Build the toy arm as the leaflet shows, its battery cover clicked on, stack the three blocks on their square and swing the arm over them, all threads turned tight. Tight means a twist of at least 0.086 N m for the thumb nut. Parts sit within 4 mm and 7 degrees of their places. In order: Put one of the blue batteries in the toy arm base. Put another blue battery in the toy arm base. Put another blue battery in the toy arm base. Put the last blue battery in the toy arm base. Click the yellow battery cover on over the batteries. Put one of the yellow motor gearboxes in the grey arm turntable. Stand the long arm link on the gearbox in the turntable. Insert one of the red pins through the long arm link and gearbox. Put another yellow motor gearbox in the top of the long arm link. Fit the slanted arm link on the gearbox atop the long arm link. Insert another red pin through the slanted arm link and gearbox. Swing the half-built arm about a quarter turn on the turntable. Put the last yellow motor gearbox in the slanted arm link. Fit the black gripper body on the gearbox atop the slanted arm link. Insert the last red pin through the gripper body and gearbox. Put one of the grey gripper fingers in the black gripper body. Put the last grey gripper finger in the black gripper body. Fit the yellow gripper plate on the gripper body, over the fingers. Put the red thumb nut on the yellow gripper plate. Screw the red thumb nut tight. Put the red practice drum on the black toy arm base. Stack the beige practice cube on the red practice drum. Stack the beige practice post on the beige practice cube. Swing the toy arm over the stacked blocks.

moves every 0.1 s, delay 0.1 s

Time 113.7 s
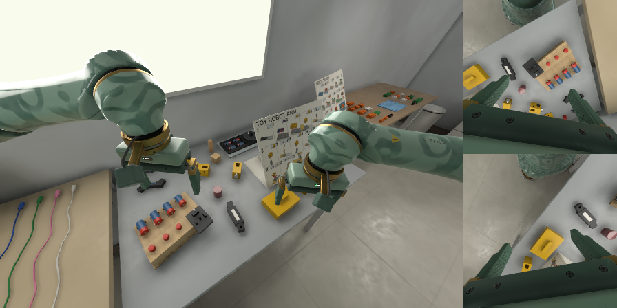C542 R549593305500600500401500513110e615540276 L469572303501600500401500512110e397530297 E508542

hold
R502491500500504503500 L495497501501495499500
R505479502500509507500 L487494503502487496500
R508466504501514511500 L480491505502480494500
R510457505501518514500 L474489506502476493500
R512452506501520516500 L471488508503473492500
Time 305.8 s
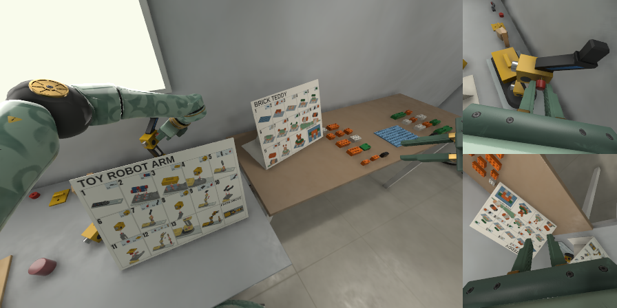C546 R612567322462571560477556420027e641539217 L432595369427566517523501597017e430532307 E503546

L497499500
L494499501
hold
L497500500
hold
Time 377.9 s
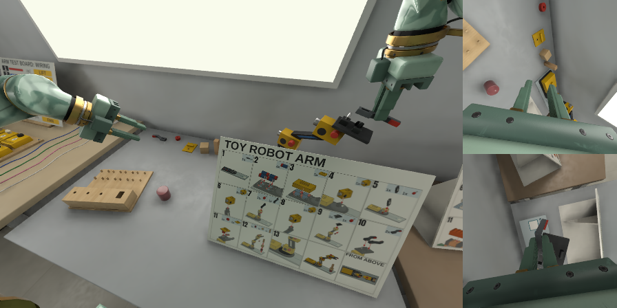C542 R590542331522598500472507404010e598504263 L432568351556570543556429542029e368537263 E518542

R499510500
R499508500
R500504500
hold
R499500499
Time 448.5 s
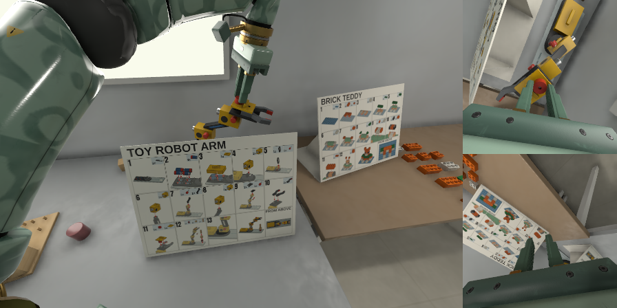C542 R632568286480571568456555429022e632540177 L508542355482598506466489593024e461501309 E518542

L499500499492545502500
L500499499490552502500
L500499499490553503500
L500499499490553503500
L500499499490554503500
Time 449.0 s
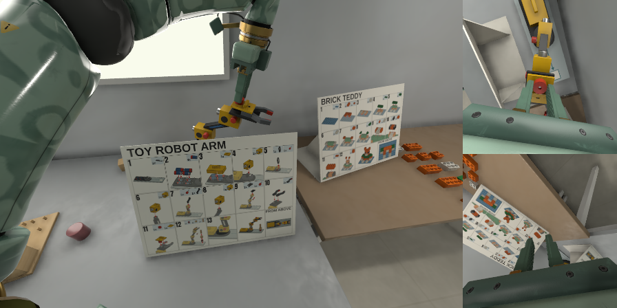C542 R632568286480571568456555429022e632540177 L508542355482598505548504588024e461500308 E518542

L500499499490553502500
L499499499490552502500
L499499500490553503500
L500499500490554503500
L500500499489554503500
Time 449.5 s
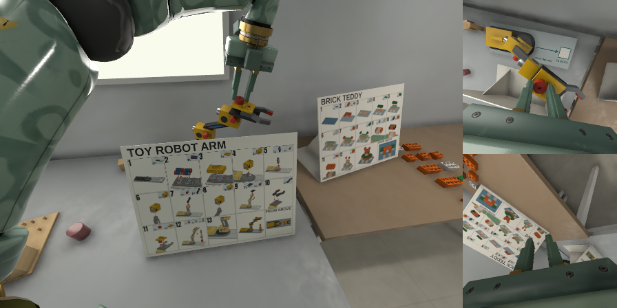C542 R632568286480571568456555429022e632540177 L508542355482598505598518504024e462499308 E518542

L499499499489554503500
L499499499490553502500
L499499500490553502500
L499499500490553503500
L500500499490553503500
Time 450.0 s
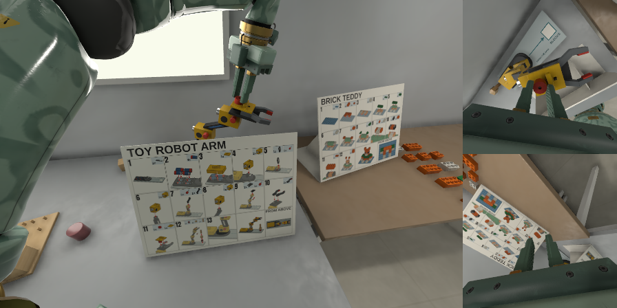C542 R632568286480571568456555429022e632540177 L508542355481598504552514416024e463498307 E518542

L500499499489554502500
L499499500489553502500
L499499500490553503500
L500499499490553503500
L500500499490553502500
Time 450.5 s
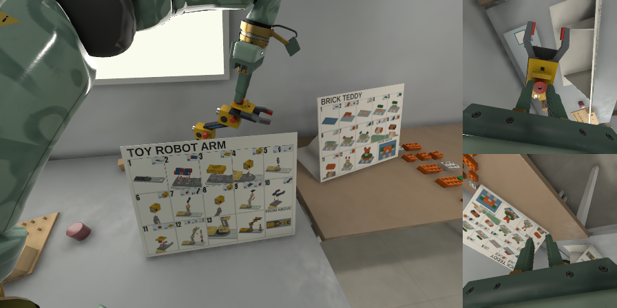C542 R632568286480571568456555429022e632540177 L508542355481598505455496411024e464497306 E518542

L499500499489553502500
L499499500490553503500
L500499500491549503500
L500499499494530502500
hold
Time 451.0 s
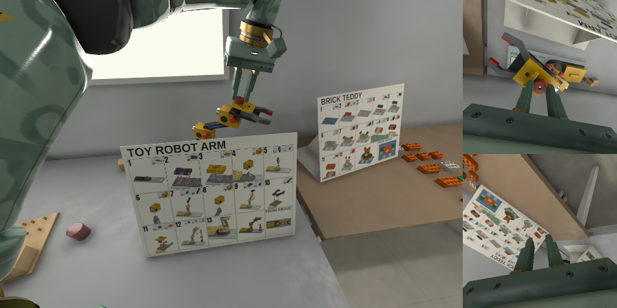C542 R632568286480571568456555429022e632540177 L508542355481598506403482487024e464496306 E518542

L499499499
hold
L499499499500500500519
hold
hold
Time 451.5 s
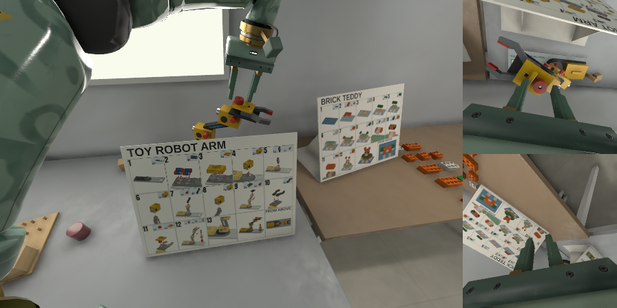C542 R632568286480571568456555429022e632540177 L508542355481598506402482491043e463496306 E518542

hold
L500499500501496500500
L500497500504477499500
L501495499508458498500
L500497499510450498500
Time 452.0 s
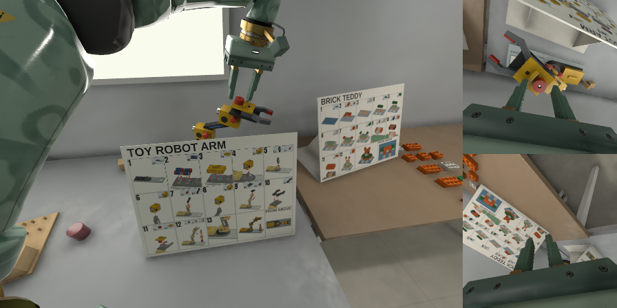C542 R632568286480571568456555429022e632540177 L508541355481598505407484467043e464496306 E518542

L500498499510447497500
L500499499510448497500
L499500500510448498500
L500500499510448498500
L500500499511448497500
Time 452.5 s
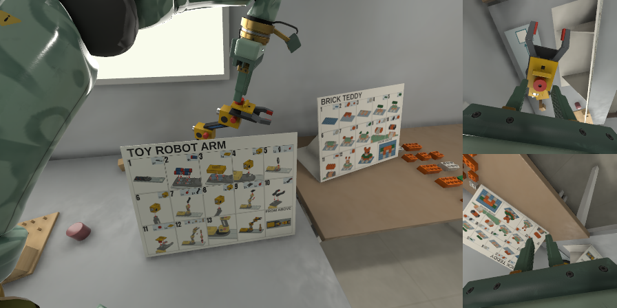C542 R632568286480571568456555429022e632540178 L508541355481598504469498405043e465497306 E518542

L500499499511448497500
L499499499510447497500
L500500500510447497500
L500500500510448498500
L499499499510448498500
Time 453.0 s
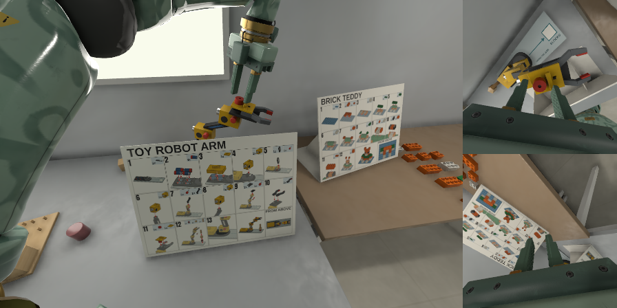C542 R632568286480571568456555429022e632540177 L508541355482598504571516432043e464497306 E518542

L500499499510448497500
L500499500510448497500
L499499500510447498500
L499499499510448498500
L500500499510447497500e496504504
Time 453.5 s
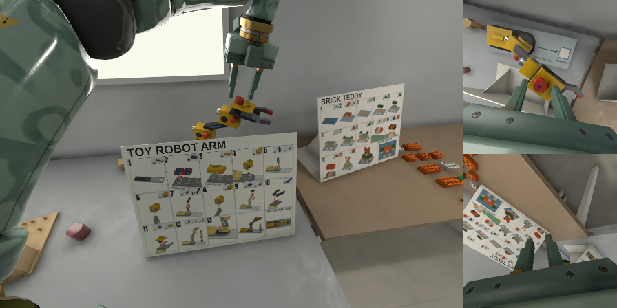C542 R632568286480571568456555429022e632540177 L508541355482598504595516527043e463498307 E518542

L500500500510448497500
L499500500510447498500
L499499499510448498500
L500499499510448498500
L500499500510447497500
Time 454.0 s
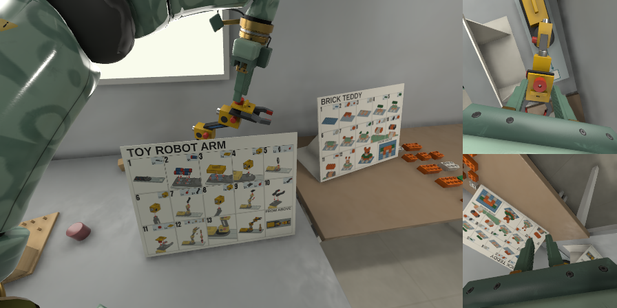C542 R632568286480571568456555429022e632540178 L508541355483598505528500596043e462499308 E518542

L500500500510447497500
L499500499510447498500
L499500499510448498500
L499502499510449497500
L499504499509451497500
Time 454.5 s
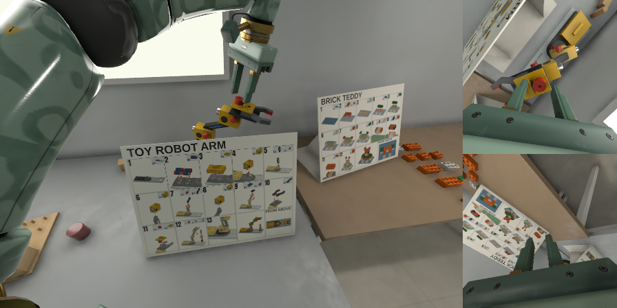C542 R632568286480571568456555429022e632540177 L508541355482598506442484580043e462500309 E518542

L499503500506469499500
hold
hold
hold
L499500500501500499500
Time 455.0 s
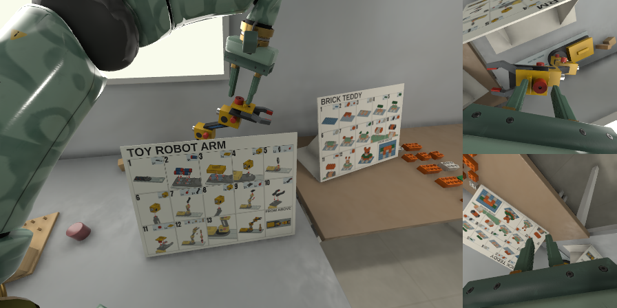C542 R632568286480571568456555429022e632540177 L508542355481598506412480543043e461502310 E518542

L500500499502500499500
hold
hold
hold
L499500500500500500495
hold
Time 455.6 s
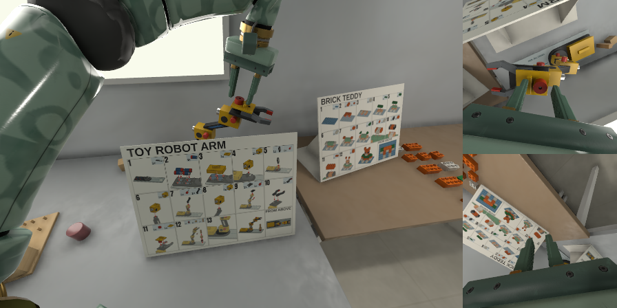C542 R632568286480571568456555429022e632540177 L508542355482598508412480542043e460502310 E518542

L500500499500500500495
L500499499
L500499500500501500495
hold
L499500499500500500495
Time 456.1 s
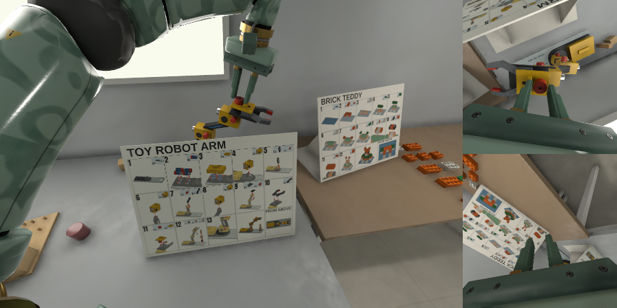C542 R632568286480571568456555429022e632540177 L508542355482598508412480543028e460502310 E518542

hold
L499499500500500500495
L500499500
hold
hold
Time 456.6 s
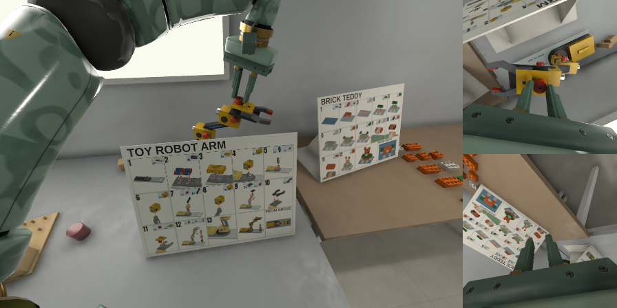C542 R632568286480571568456555429022e632540177 L508542355482598508412480543024e460502310 E518542

hold
L499500499496521501500
L499500499492542502500
L499499500491549503500
L500499500491549503500
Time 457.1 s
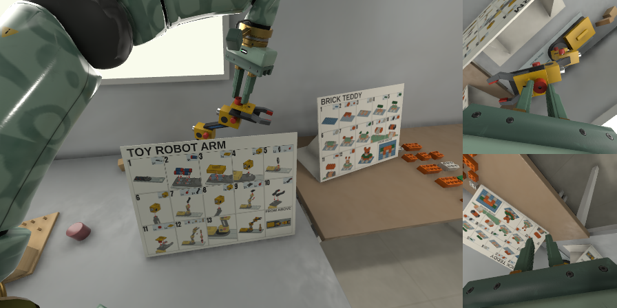C542 R632568286480571568456555429022e632540178 L508542355483598507437483576024e460501310 E518542

L500500499491549503500
L500500499491550504500
L499499499491549504500
L500499500491549503500
L500500500491549503500
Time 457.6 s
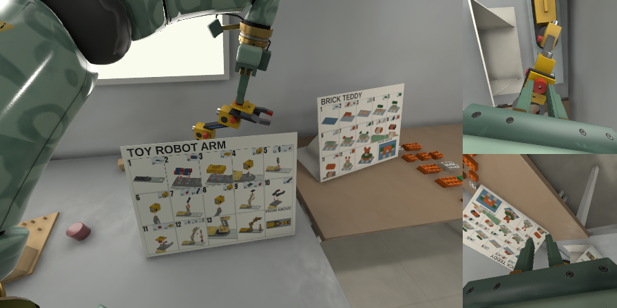C542 R632568286480571568456555429022e632540177 L508542355483598507526498597024e460500309 E518542

L499500499491550503500
L499499499491550503500
L499499500491549503500
L499499500491549503500
L500500499491550503500
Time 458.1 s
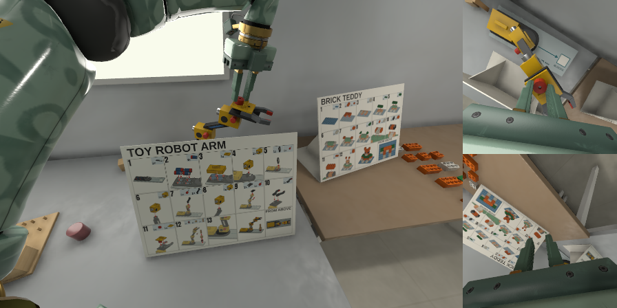C542 R632568286480571568456555429022e632540177 L508542355484598506593514534024e461499308 E518542

L500500499491550503500
L499499499491550503500
L499499499491550503500
L499499500492549504500
L499499500492549504500
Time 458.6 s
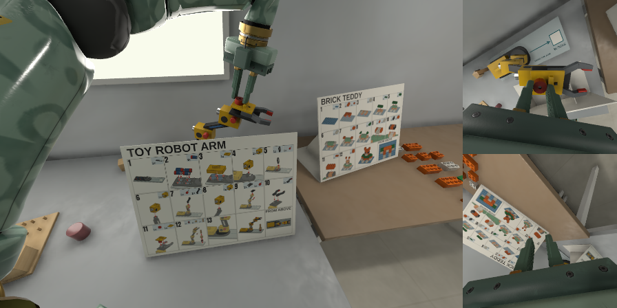C542 R632568286480571568456555429022e632540177 L508542355483598505580517442024e462498307 E518542

L499500500491550503500
L500500500491550503500
L499499500491549503500
L499499500491550503500
L500500500491550503500
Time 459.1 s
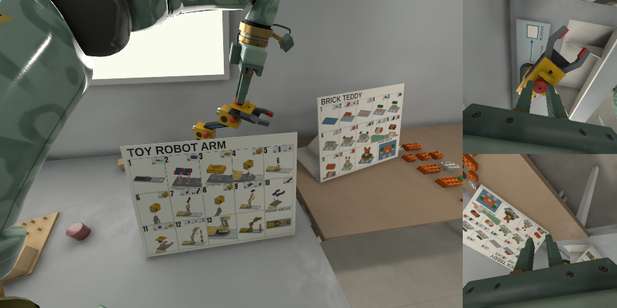C542 R632568286480571568456555429022e632540178 L508542355482598506507507400024e462497306 E518542

L500500500491550503500
L500500500492547503500
L500500499495529502500
L499499499498511501500
hold
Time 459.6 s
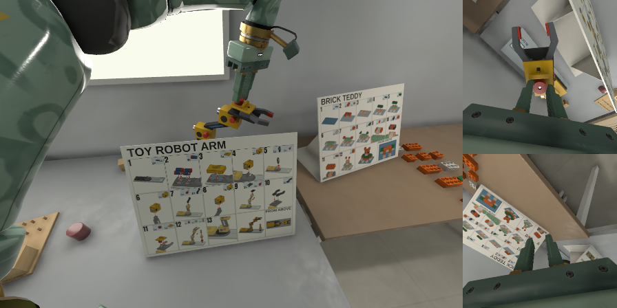C542 R632568286480571568456555429022e632540178 L508543355481598507432492427025e463496306 E518542

hold
L500500500500501500510
L500500500500501500508
hold
hold
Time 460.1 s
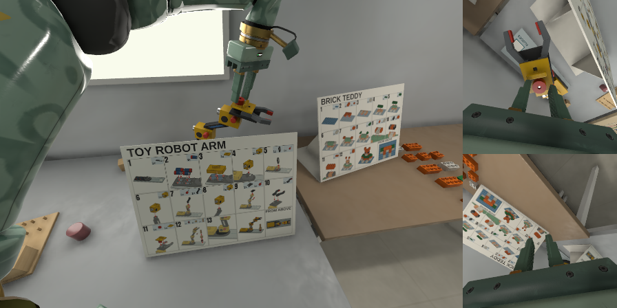C542 R632568286480571568456555429022e632540177 L508543355481598507431492428032e463497306 E518542

hold
hold
R500487499500501501540 L500487498
R500474499500502502540 L498477497501499499500
R501463499499503502524 L486487497502496494500
R501456499499503502500 L472504497502492489500
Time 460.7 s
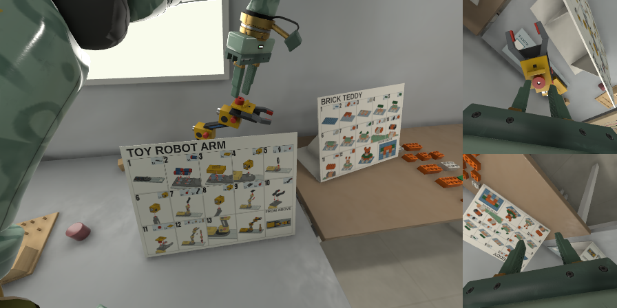C542 R632563285480571568454554430062e632539178 L508538355482598507431493428032e463494304 E518542

R499455500499503503500 L462514498503491485500
R500459500499504503500 L460517497504491484500
R501468499 L459518496503490484500
R500478500500502501500 L459518496503490485500
R500488500500501501500 L458518497503491485500
